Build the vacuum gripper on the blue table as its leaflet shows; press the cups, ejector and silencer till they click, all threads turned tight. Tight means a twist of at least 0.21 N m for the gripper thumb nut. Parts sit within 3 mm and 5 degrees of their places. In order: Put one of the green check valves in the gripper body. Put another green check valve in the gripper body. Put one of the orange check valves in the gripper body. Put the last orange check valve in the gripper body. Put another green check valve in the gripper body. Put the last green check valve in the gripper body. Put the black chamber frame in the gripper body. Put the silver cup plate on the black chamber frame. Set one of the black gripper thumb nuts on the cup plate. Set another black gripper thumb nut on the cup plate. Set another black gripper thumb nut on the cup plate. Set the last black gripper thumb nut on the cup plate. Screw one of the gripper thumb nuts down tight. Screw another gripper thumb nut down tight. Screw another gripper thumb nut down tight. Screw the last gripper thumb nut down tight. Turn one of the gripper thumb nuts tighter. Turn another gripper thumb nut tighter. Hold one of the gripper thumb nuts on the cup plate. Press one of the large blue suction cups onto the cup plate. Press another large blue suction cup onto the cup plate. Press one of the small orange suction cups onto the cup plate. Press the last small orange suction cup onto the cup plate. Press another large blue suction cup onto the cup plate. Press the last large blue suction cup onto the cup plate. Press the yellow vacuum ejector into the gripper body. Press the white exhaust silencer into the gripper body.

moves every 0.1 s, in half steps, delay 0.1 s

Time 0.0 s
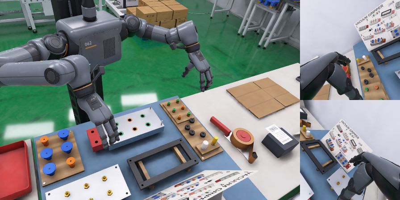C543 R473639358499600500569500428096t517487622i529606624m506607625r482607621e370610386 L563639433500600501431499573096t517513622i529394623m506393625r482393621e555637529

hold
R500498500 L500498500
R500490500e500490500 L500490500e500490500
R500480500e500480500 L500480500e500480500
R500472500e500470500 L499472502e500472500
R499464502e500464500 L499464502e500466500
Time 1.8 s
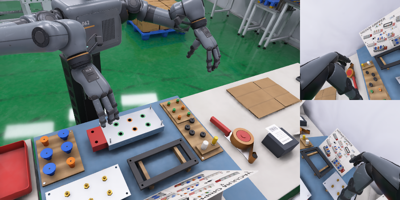C543 R473611358500600500569500427096t517487622i529606624m506607625r482607621e370582386 L563610433500600501431499573096t517513622i529394623m506393625r482393621e555608528

R500464500e500464500 L500464500e500464500
R500462500e500464500 L500462500e500462500
R500462500e500462500 L500462500e500462500
R500462500e500462500 L500462500e500462500
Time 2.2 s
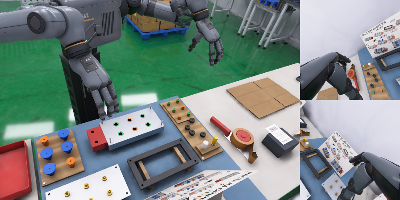C543 R473603358499600500569500427096t517487622i529606624m506607625r482607621e370574386 L563603433500600501431499573096t517513622i529394623m506393625r482393621e555600528

R500462500e500462500 L500462500e500464500
R499464502e500464500 L499464502e500464500
R499466502e500464500 L500464500e499464502
R500460500e500460500 L500460500e500460500
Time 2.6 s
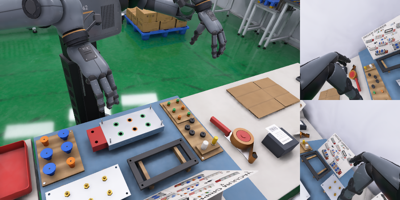C543 R473595358499600500569500427096t517487622i529606624m506607625r482607621e370566386 L563595433500600501431499573096t517513622i529394623m506393625r482393621e555592528

R500460500e500460500 L500462500e500462500
R500460500e500462500 L499462502e500462500
R500464500e500462500 L500464500e499462502
R500460500e500458500 L500458500e500458500
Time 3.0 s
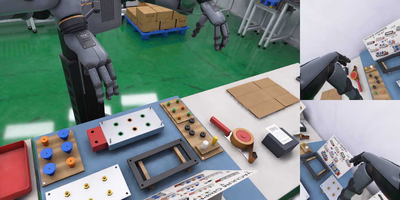C543 R473586358499600500569500427096t517487622i529606623m506607625r482607621e370558386 L563586433500600501431499573096t517513622i529394623m506393625r482393621e555584528

R500458500e500458500 L500458500e500458500
R500460500e500460500 L500460500e500460500
R499466502e497460501 L500466500e498464503
R499476502e496464503 L499476502e499470506
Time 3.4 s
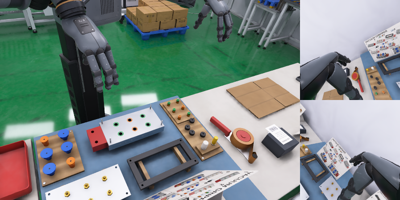C543 R473578358500600500569500427096t517487622i529606623m506607625r482607621e370549386 L563578432500600501431499573096t517513622i529394623m506393625r482393621e555575528

R500484500e497478501 L499486502e500480504
L500494500
hold
hold
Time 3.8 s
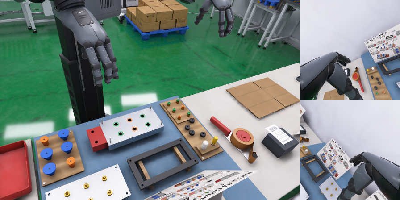C543 R473575358499600500569500427096t517487622i529606623m506607625r482607621e370546386 L563575433500600501431499573096t517513622i529394623m506393625r482393621e555573529

hold
hold
B501500498
B507500488
